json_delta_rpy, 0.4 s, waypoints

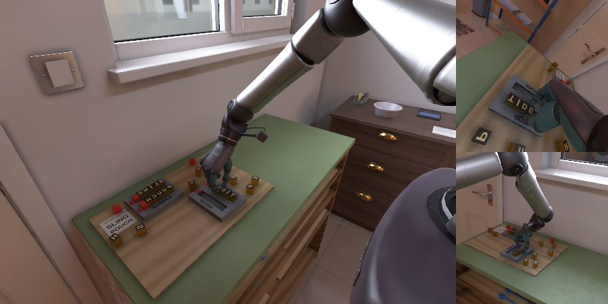R 561 -38 904, 0 -1 -100, -6 100 -1, 11, tips 15 29 124, 15 63 125, 7 45 62, -10 42 56, -22 42 51. Base. Camera 140 307 1361, 63 -57 -52, -68 -73 -2

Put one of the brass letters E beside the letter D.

{"arm": {"position": {"x": 0.0, "y": 0.0, "z": 15.0}, "rotation": {"roll": 0.1, "pitch": 0.0, "yaw": 0.7}, "grip": 0.18, "thumb": {"thumb_x": -0.1, "thumb_y": -5.7, "thumb_z": -0.1}, "index": {"index_x": 0.1, "index_y": 7.5, "index_z": -0.1}, "middle": {"middle_x": 0.0, "middle_y": -1.0, "middle_z": 4.0}, "ring": {"ring_x": 0.0, "ring_y": 0.0, "ring_z": 3.0}, "little": {"little_x": 1.0, "little_y": -2.0, "little_z": 2.0}}, "base": {"forward": -0.3, "left": 0.2, "turn_left": 0.0}}
